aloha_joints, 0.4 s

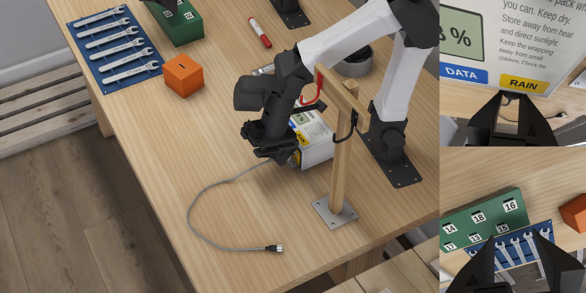R joints 0 21 79 76 88 1, 397 -292 121, 6 4 -100, 1 100 4, 75. L joints 11 -7 130 42 95 19, 304 252 37, 27 4 -96, -15 99 0, 31. Camera 636 1069 1068, -16 -65 -75, -95 31 -7
[0.198, -0.119, 2.262, 0.742, 1.662, 0.334, 0.41, -0.001, 0.369, 1.380, 1.335, 1.527, 0.010, 1.00]

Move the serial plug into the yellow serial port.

[0.198, -0.119, 2.264, 0.752, 1.663, 0.334, 0.28, -0.001, 0.369, 1.380, 1.335, 1.527, 0.010, 1.00]
